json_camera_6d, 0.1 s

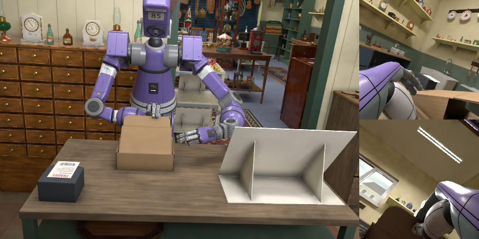R -105 -7 1403, 4 41 -91, 7 -91 -40, 0, tips 14 40 124, 22 52 126, 6 53 125, -10 43 55. L 9 79 1345, -93 29 24, 26 2 97, 61, tips 15 -9 124, 24 -85 125, 7 -84 125, -10 -41 66. Base. Camera 630, 7 -94 -33
{"right": {"position": [-0.105, -0.007, 1.403], "rotation": [0.997, 0.049, 0.067, 0.072, -0.912, -0.405], "gripper": 0.000, "thumb": [0.014, 0.040, 0.124], "index": [0.022, 0.052, 0.126], "middle": [0.006, 0.053, 0.125], "ring": [-0.010, 0.043, 0.055]}, "left": {"position": [0.009, 0.079, 1.345], "rotation": [-0.275, -0.957, 0.095, 0.255, 0.022, 0.967], "gripper": 0.061, "thumb": [0.015, -0.009, 0.124], "index": [0.024, -0.085, 0.125], "middle": [0.007, -0.084, 0.125], "ring": [-0.010, -0.041, 0.066]}, "base": [0.000, 0.000, 0.000]}

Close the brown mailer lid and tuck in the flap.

{"right": {"position": [-0.105, -0.007, 1.403], "rotation": [0.996, 0.050, 0.069, 0.073, -0.913, -0.401], "gripper": 0.000, "thumb": [0.018, 0.055, 0.119], "index": [0.020, 0.038, 0.120], "middle": [0.006, 0.046, 0.122], "ring": [-0.010, 0.043, 0.055]}, "left": {"position": [0.016, 0.082, 1.329], "rotation": [-0.340, -0.915, 0.217, 0.362, 0.086, 0.928], "gripper": 0.060, "thumb": [0.015, -0.009, 0.124], "index": [0.024, -0.084, 0.125], "middle": [0.007, -0.084, 0.125], "ring": [-0.010, -0.041, 0.066]}, "base": [0.000, 0.000, 0.000]}
